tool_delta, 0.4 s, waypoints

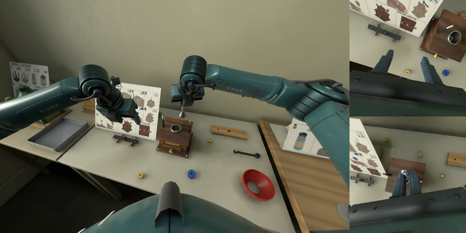R 36 285 413, -6 84 55, 99 -1 13, 9. L -181 318 337, 5 94 34, 99 0 -12, 63. Base. Head -2 41. Camera 556, 0 66 75, 100 0 0

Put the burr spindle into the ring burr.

R468469538501500500491 L454432514503515494500 B500500500 E502500
